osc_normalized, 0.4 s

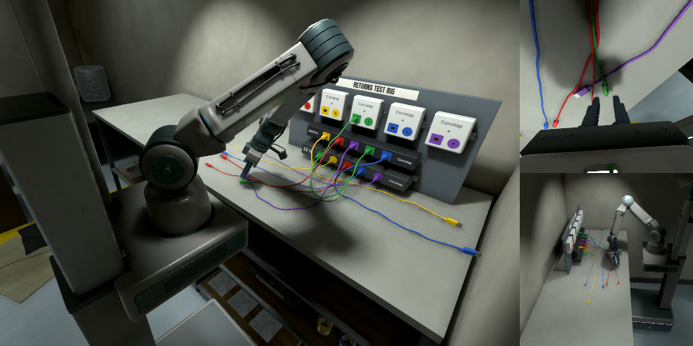R 393 148 48, -24 35 -91, -83 -55 0, 24. Base. Camera -162 -503 551, 60 62 -51, 72 -69 2

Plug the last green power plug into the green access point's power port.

[-0.019, 0.003, -0.181, 0.000, -0.002, 0.027, 0.57, 0.000, 0.000, 0.000]
